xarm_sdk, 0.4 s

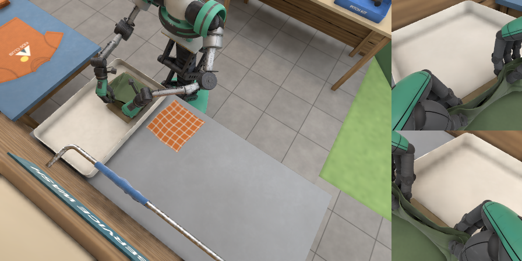R 596 -49 83, -19 27 -94, 96 27 -12, 0, tips 16 45 122, 19 60 126, 3 57 125, -13 51 121, -28 53 109. L 590 68 91, -17 -40 -90, -97 21 9, 0, tips 15 -37 125, 21 -53 126, 2 -50 127, -12 -47 121, -28 -49 110. Base. Camera 893 712 1234, -35 -21 -91, -61 79 6
right.set_servo_cartesian([595.6, -49.4, 83.2, -172.8, -18.3, 103.6])
right.set_gripper_position(0)
right.move_thumb(16.1, 45.2, 121.5)
right.move_index(19.3, 60.2, 126.1)
right.move_middle(3.1, 57.4, 124.9)
right.move_ring(-12.9, 51.2, 121.2)
right.move_little(-27.8, 53.0, 109.2)
left.set_servo_cartesian([590.1, 67.6, 90.9, 174.4, -25.3, -99.9])
left.set_gripper_position(0)
left.move_thumb(15.2, -37.2, 125.5)
left.move_index(20.9, -52.8, 126.4)
left.move_middle(2.2, -50.4, 127.2)
left.move_ring(-12.5, -47.0, 121.2)
left.move_little(-28.0, -48.8, 109.6)
base.move(0.0, 0.0, 0.0)

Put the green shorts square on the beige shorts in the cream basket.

right.set_servo_cartesian([595.8, -49.3, 82.8, -172.7, -18.3, 103.7])
right.move_thumb(19.8, 74.8, 104.2)
right.move_index(19.8, 35.0, 115.0)
right.move_middle(4.4, 47.1, 119.9)
right.move_ring(-12.9, 51.1, 121.2)
right.move_little(-27.8, 52.9, 109.2)
left.set_servo_cartesian([589.7, 67.2, 90.0, 174.4, -25.1, -100.1])
left.move_thumb(20.8, -81.6, 100.5)
left.move_index(18.7, -26.6, 113.3)
left.move_middle(5.3, -35.6, 118.6)
left.move_ring(-12.5, -46.9, 121.1)
base.move(0.1, 0.0, 0.0)
